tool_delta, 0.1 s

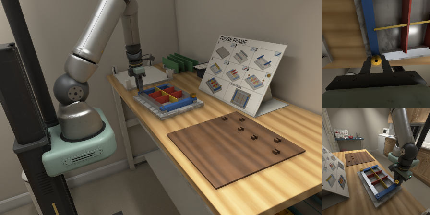R -166 448 1239, 0 100 0, 42 0 -91, 29. Camera 513, -5 42 91, 99 12 0

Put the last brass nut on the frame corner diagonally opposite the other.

R500500503500500507490
